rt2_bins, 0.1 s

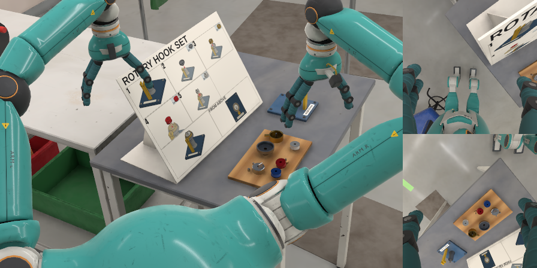R 307 -429 239, 0 0 -100, 0 100 0, 126, tips 0 -75 146, 12 74 147, -12 74 147. L 526 -35 268, 0 0 -100, 0 -100 0, 126, tips 0 75 145, 12 -74 147, -12 -74 147. Base. Camera -609 78 955, 78 -21 -59, -31 -95 -7

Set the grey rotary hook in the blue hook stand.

0 128 128 128 128 128 128 0 128 128 128 128 128 128 128 128 128 128 128 128 128 128 128 0 128 128 128 128 128 128 128 128 128 116 114 137
